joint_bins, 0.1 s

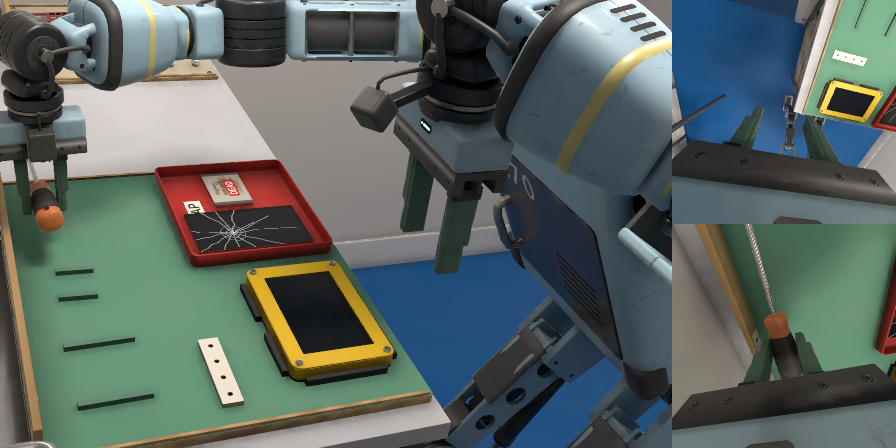R joints 112 21 -76 43 -99 95 -71, 677 -249 77, -4 6 -100, -100 -4 4, 32. L joints 152 52 -91 115 120 -105 66, 400 240 304, 0 1 -100, 0 -100 -1, 56. Torso joints 388. Base. Camera 758 813 708, -36 -78 -52, -93 35 13

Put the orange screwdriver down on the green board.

125 127 127 127 127 124 127 0 128 128 128 128 128 128 128 131 128 128 128 128
